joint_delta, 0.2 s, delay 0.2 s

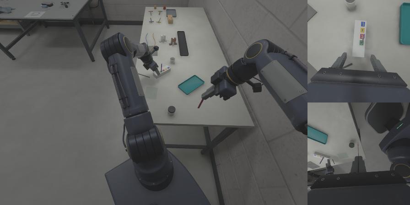R joints -46 53 8 59 4 80 -81, 361 236 292, -28 29 -92, -72 -70 0, 0. L joints 74 40 23 71 -4 39 123, 399 686 69, 43 5 -90, 10 -100 -1, 75. Torso joints 536. Camera 10 64 719, 30 49 -82, 85 -52 0

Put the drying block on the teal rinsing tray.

R501503501495499505496499 L471563480460493475503500
